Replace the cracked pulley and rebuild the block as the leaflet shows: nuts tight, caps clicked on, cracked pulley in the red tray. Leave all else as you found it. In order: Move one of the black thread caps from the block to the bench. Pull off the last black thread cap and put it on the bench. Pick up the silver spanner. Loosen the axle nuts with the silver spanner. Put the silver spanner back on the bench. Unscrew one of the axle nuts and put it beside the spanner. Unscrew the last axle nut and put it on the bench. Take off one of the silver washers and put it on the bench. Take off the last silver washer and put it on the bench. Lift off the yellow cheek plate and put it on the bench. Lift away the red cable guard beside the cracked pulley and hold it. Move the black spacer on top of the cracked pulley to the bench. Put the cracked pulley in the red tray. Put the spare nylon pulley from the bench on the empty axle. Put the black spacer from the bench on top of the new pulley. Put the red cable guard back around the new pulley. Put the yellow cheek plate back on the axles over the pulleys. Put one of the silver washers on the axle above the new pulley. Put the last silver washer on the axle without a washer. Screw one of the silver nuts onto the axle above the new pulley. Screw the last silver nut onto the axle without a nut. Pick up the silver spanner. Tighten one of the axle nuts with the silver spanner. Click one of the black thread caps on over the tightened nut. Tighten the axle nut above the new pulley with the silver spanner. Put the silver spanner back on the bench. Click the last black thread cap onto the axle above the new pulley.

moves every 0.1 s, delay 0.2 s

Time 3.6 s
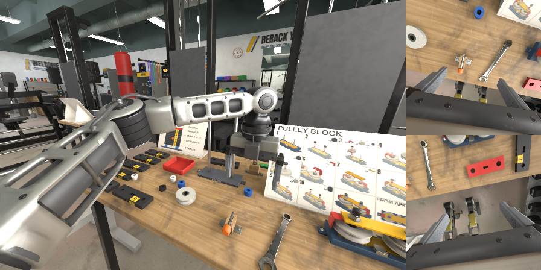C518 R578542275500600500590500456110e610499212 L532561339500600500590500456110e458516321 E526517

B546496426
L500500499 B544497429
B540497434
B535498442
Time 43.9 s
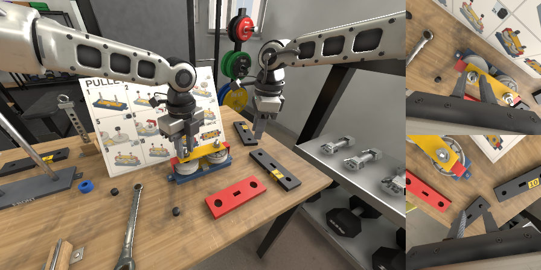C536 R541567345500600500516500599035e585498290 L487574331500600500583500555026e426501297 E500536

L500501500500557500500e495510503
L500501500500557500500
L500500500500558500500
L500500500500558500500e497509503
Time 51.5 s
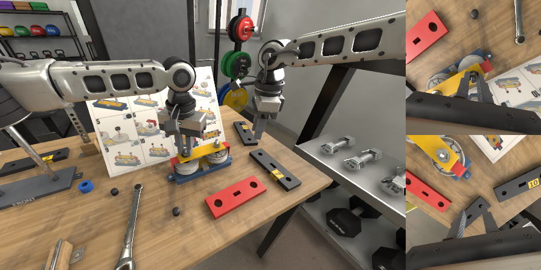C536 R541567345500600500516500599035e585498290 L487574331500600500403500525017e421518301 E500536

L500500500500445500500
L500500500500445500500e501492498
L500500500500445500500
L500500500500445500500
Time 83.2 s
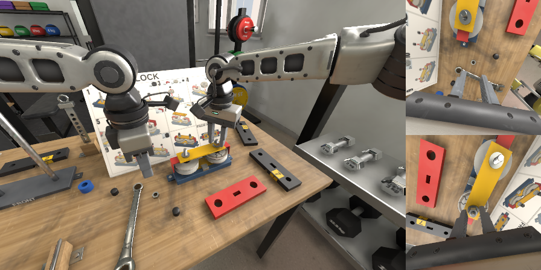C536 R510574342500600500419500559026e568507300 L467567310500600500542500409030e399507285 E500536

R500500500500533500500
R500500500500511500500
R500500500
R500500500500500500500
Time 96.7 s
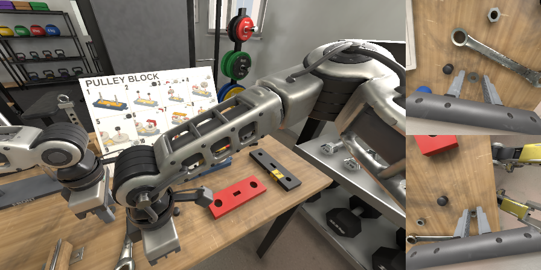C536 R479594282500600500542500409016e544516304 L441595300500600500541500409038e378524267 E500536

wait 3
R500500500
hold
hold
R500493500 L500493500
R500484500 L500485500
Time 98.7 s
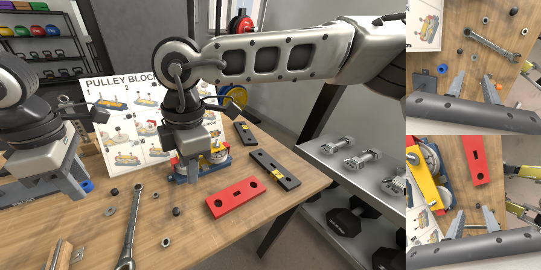C536 R494564310500600499542500409038e567508301 L437567298500600500541500409038e376518259 E500536

R523501546
R524503545
R521510541e502508502
R517518533e500509503
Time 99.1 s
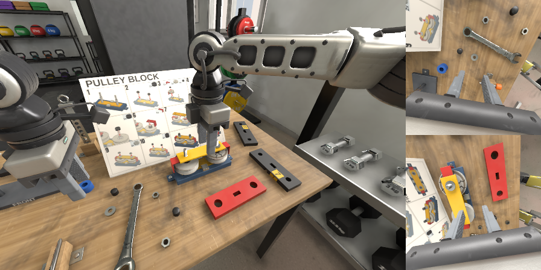C536 R503564328500600499542499409038e570511301 L437567298500600500541500409038e376518259 E500536

R509522519
R503521506
R499517500
R499512500
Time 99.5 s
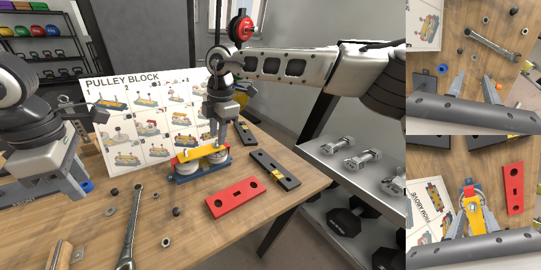C536 R511572342500600499542499409038e571516302 L437567298500600500542500409038e376518259 E500536

R500507500
hold
hold
R500500500500500500462
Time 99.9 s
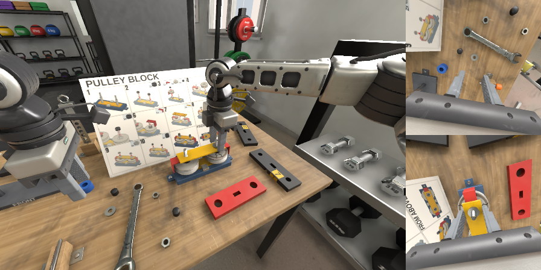C536 R511576342500600500542500409038e571518303 L437568298500600500542500409038e376518260 E500536

hold
hold
hold
hold
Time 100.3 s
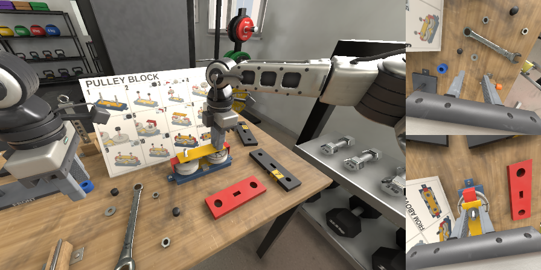C536 R511576342500600500542500409024e571518303 L437568298500600500542500409038e376518260 E500536

hold
R499484500
R499469497
R494468482
R489476465
R487486455
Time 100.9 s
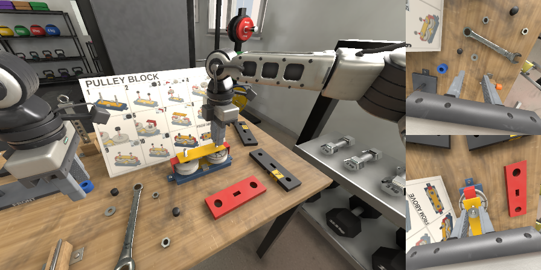C536 R510568341500600500542500409024e571513301 L437568298500600500542500409038e376518259 E500536

R486496451 L501499501500500500516
R485501449e500490496 L507494505
R484503449e495490497 L516489510
R484507450e492492499 L529491518e522479529
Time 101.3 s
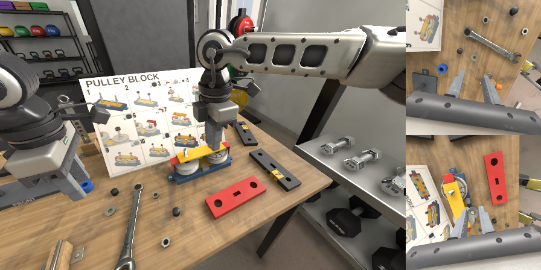C536 R505563324500600500542500409024e573509300 L437567298500600500542500409046e376518260 E500536

R485513451 L540495526e531476539
R487521455 L545498529e537480542
R488529460 L547500529e540486540
R491539471 L547501529e542490536
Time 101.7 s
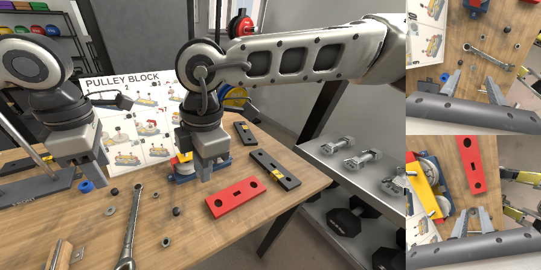C536 R497567299500600500542500409024e568506299 L451564307500600500542500409054e389508276 E500536

R495545483 L547500529e544493533
R498543492 L547500530e545496530
R499536497 L546500530e546498526
R500526500 L546501529e548501523
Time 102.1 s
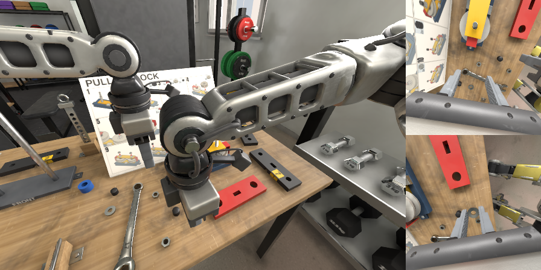C536 R494582289500600500542500409024e563510302 L469563318500600499541500409054e404504288 E500536

R500517500 L546503529e549505520
R500509500 L542510527e546510517
R500503500500500500514 L534518522e538513513
L519524513
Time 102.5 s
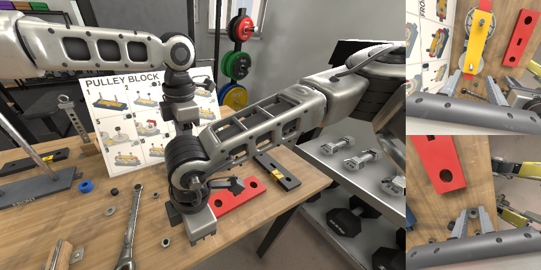C536 R494594288500600500542500409024e561516304 L489564331500600499542500409054e425505298 E500536

L506525505
L500521501
L500515500
hold
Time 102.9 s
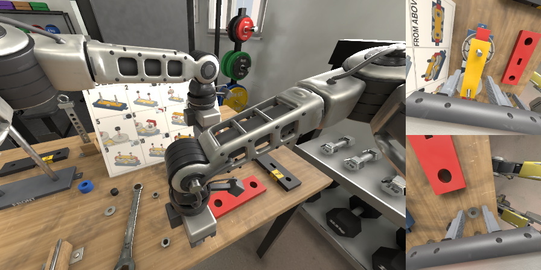C536 R494595288500600500542500409038e560516304 L499574337500600500541500409054e436512303 E500536

L499502500
hold
L500500500500500500460
L500500500500500500460
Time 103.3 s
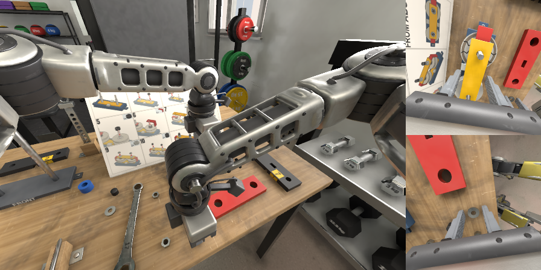C536 R494595288500600500542500409038e560516304 L499577337500600500542500409054e436513303 E500536

L500500500500500500460
L500500500500500500490
L500500500500500500490
L500500500500500500490
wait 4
R500492500 L500482500
R500484500 L498465499e499482494
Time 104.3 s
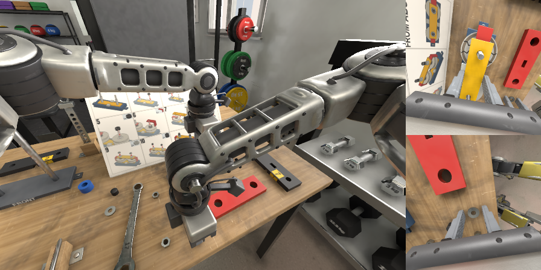C536 R494595288500600500542500409038e560517304 L499577337500600500542500409040e436513303 E500536

R500475500 L488457495e489477490
R500468501500500500503 L475462490
R500459504 L463473484
R503453508 L457484481
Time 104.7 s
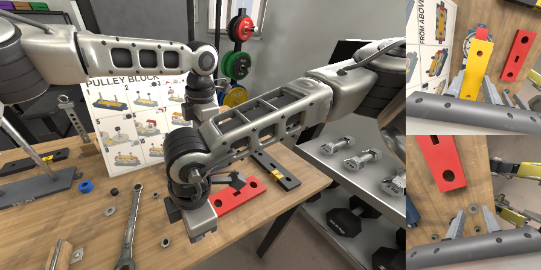C536 R494588288500600500542500409038e562513303 L497565336500600500542500409040e434507301 E500536

R506454517 L453492479e453496480
R509459527 L452496479e454498477
R513468536 L452499479e455502475
R515477542 L452500479e457506473
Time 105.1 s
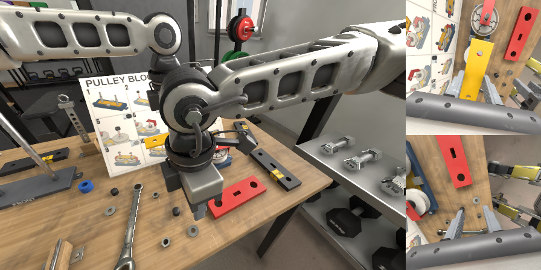C536 R495569292500600500542500409041e567505300 L479557328500600501542500409040e415503294 E500536

R516485546 L452500480e458509470
R517491548 L452500480e461511468
R517496549 L452501479e463513465
R517500549 L451502479e466516463
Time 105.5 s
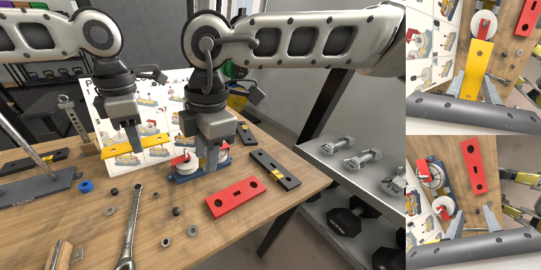C536 R502558310500600499542499409041e573505298 L458557319500600501542500409040e396505282 E500536

R517505548 L451503479
R516511546 L452505479
R514524538 L453508480
R510536527 L453510480
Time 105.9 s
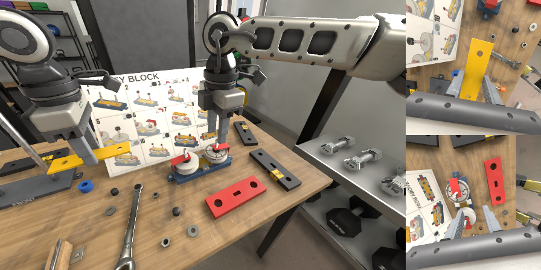C536 R510558334500600499542499409041e573510300 L434558309501600500542500409040e377515261 E500536

R504539514 L454514480
R501536504 L455519481
R500527500 L459526483
R500518500501500500500 L464533485
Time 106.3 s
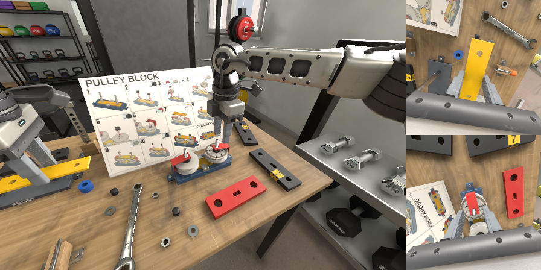C536 R514573344500600499542499409041e573518302 L414563300501600500542500409040e370528243 E500536

R500509500 L474541489
R500503500500500500460 L484545493
R500500500 L493542497
L498535499
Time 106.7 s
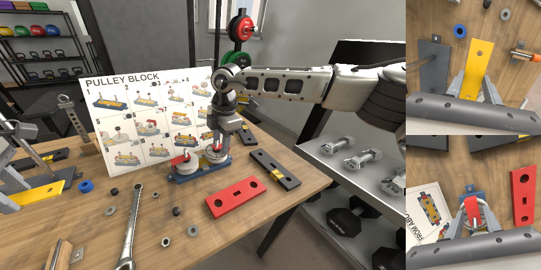C536 R514580344500600500542500409036e573521303 L400579295500600500542500409040e369537230 E500536

L500525500
L500517500
L500508500e501504499
L500502500500500500514
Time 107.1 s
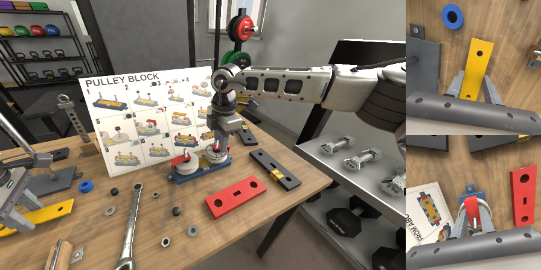C536 R514580344500600500542500409025e573521303 L399593294500600500542500409040e369538229 E500536

hold
hold
hold
hold
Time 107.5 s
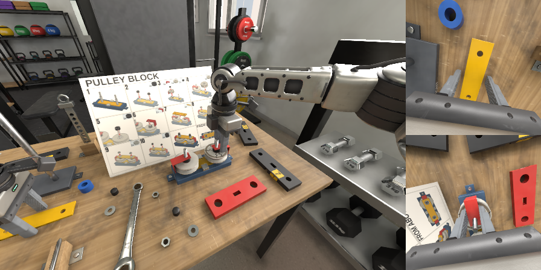C536 R514579344500600500542500409025e573520303 L399595294500600500542500409054e369538229 E500536

hold
R500492500 L500493499
R500483500e499488498 L500485499
R500473500 L500475500
R502468499 L502468501500499500483
R517470495 L509460504
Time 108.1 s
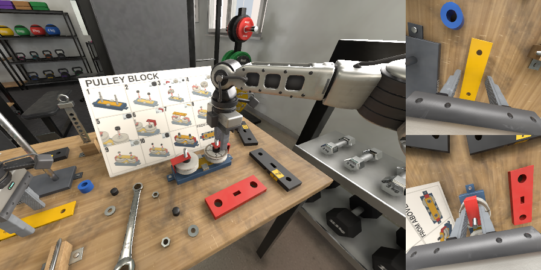C536 R514576343500600500542500409025e573518302 L399592294500600500542500409054e369539229 E500536

R534477491 L517455508
R545487488 L529461513
R549495487 L540471517
R550500487 L546480520e510467545
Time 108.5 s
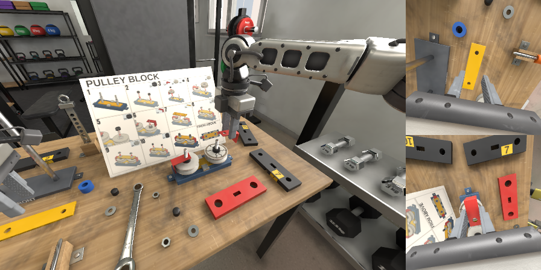C536 R521564341500600500542500409025e580513299 L403575296500600500542500409037e369535234 E500536

R550500486 L549487521
R550500486 L549492522
R549501487e534505472 L550495522
R544504488e529505473 L551498522
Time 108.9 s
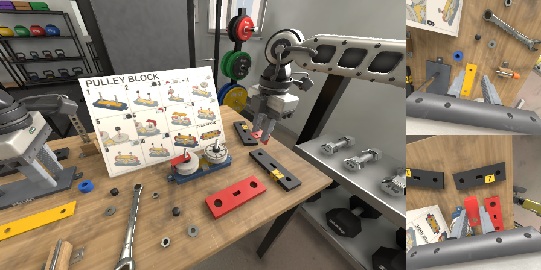C536 R545562335500600500542500409025e602515286 L425565305499600500542500409037e375518258 E500536

R537506490e523507477 L551499522
R525510493 L550500523
R513511496 L550501523
R505507499 L550501523e541489535
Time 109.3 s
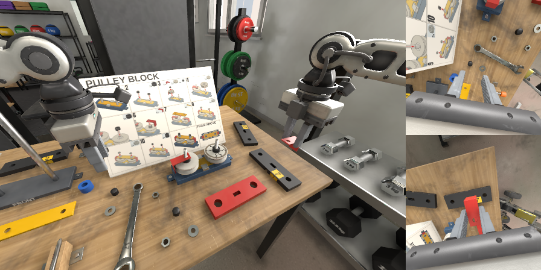C536 R562564330500600500542500409025e611517278 L444563313499600500542500409037e385511273 E500536

L550500523e544490532
R500500500 L551500523e546494529
L551501523e547497526
L550501523e548501523
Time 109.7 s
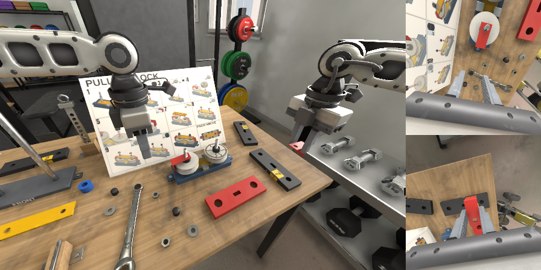C536 R565567329500600500542500409025e613519275 L466563323499600499542500409037e404506288 E500536

L550500523e550502519
L550501523e552504515
L549502523e553507512
L546510522e551513509
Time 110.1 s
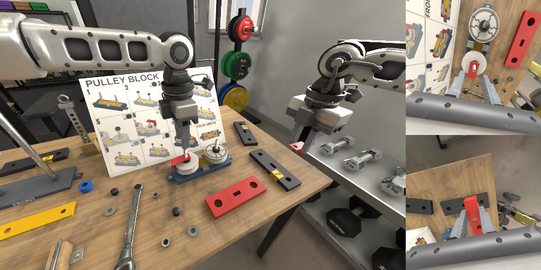C536 R565567329500600500542500409025e613519275 L491564334499600499542500409037e432506300 E500536

L540519519e546518507
L523529512e526519505
L506534505e506517505
L498529503e497513504
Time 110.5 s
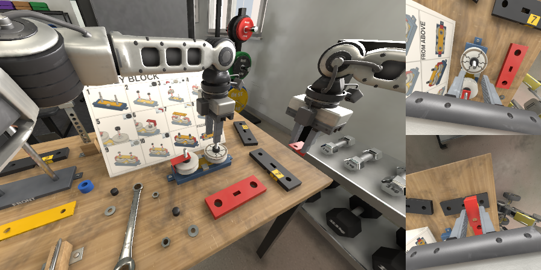C536 R565567329500600500542500409025e613519275 L510569341500600499542499409037e450512303 E500536

L499520502e498508502
L500510500
hold
hold
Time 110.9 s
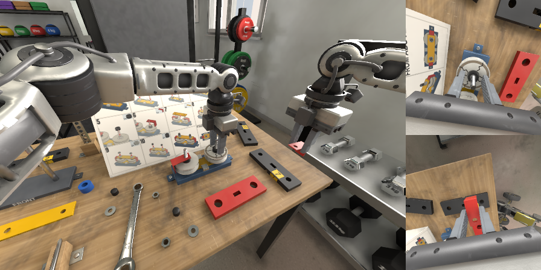C536 R565567329500600500542500409025e613519275 L511580342500600500542500409037e450516304 E500536

L499500501
L499500501500500500463
hold
L500500500
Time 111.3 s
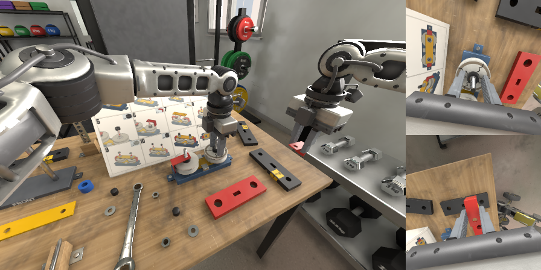C536 R565567329500600500542500409025e613519275 L511580342500600500542500409036e450516304 E500536

hold
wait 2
L500492500
L500482500
R500500500 L500472500
